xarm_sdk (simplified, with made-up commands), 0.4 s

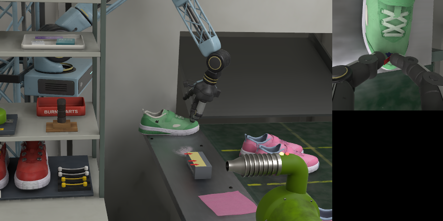R 614 165 82, -32 19 -93, -13 96 24, 6, tips 0 -15 176, 30 123 158, 0 13 178, -30 124 158. Base. Camera 610 -2107 802, -5 95 -30, 100 6 4
arm.set_servo_cartesian([614.1, 165.0, 81.6, 165.7, -16.6, -168.3])
arm.set_gripper_position(31)
arm.move_thumb(0.0, -15.4, 175.7)
arm.move_index(30.3, 122.9, 158.4)
arm.move_middle(0.0, 13.4, 178.1)
arm.move_ring(-30.3, 124.0, 157.6)
base.move(0.0, 0.0, 0.0)

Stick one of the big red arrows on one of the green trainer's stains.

arm.set_servo_cartesian([614.1, 163.8, 80.5, 165.7, -16.6, -168.3])
arm.set_gripper_position(30)
arm.move_thumb(0.0, -17.4, 175.7)
arm.move_index(30.3, 122.7, 158.2)
arm.move_middle(0.0, 13.2, 177.2)
arm.move_ring(-30.3, 123.9, 158.2)
